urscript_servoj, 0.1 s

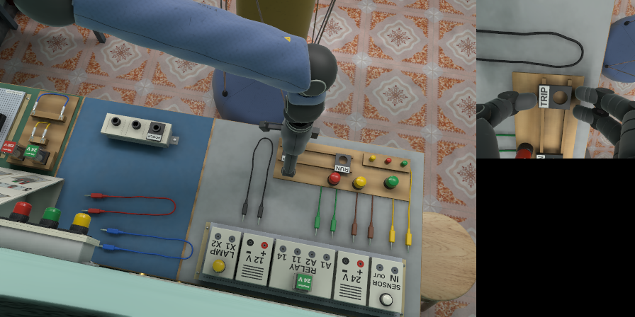R joints 108 15 -111 112 -68 10 12, 643 61 26, 0 1 -100, -100 9 0, 52, tips 0 -38 162, 15 36 163, -15 36 163. Torso joints 574. Base. Camera 1008 -26 949, -34 -5 -94, -9 100 -2
servoj([1.8766, 0.2540, -1.9374, 1.9538, -1.1928, 0.1659, 0.2019])
rq_move(168)
set_thumb([0.000, -0.038, 0.162])
set_index([0.015, 0.036, 0.163])
set_middle([-0.015, 0.036, 0.163])
set_torso([0.574])
set_base([0.000, 0.000, 0.0000])

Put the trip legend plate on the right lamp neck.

servoj([1.8661, 0.2505, -1.9431, 1.9494, -1.1903, 0.1527, 0.2029])
set_thumb([0.000, -0.038, 0.161])
set_index([0.015, 0.037, 0.163])
set_middle([-0.015, 0.037, 0.163])
set_base([0.000, 0.000, 0.0005])
